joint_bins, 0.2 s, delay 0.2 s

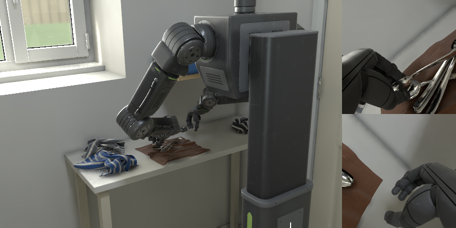R joints 30 33 -58 92 9 -58 59, 542 -149 862, 7 0 -100, 100 1 7, 25, tips 13 20 104, 20 58 105, 5 58 105, -8 34 55, -18 33 50. L joints 30 22 -74 83 -24 -54 90, 531 53 827, 34 -5 -94, -94 0 -34, 1, tips 13 -31 104, 20 -43 105, 5 -45 104, -8 -36 47, -18 -35 43. Torso joints 852. Base. Camera -798 792 1420, 82 -50 -29, -53 -85 -3

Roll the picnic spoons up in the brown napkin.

128 128 128 128 128 128 128 80 128 128 128 128 128 128 128 128 128 128 128 128 128 128 128 128 128 128 127 128 128 128 11 128 133 130 129 125 129 128 125 129 128 128 128 128 128 128 128 128 128 128
